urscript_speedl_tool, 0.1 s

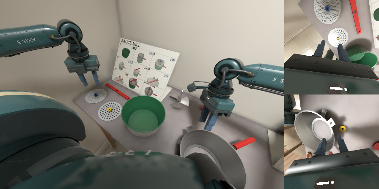R 245 357 202, -7 94 -33, 10 34 94, 35. L -237 297 377, -1 100 -1, 99 2 16, 42. Base. Camera 478, 0 70 71, 100 0 0

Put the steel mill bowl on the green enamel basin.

speedl(in_tool([-0.036, 0.022, 0.008, 0.08, 0.02, 0.24]), a=5) # right
rq_move(173) # right
speedl(in_tool([0.148, -0.051, 0.178, -0.02, -0.01, -0.61]), a=5) # left
rq_move(158) # left
set_base([0.000, 0.000, 0.00])
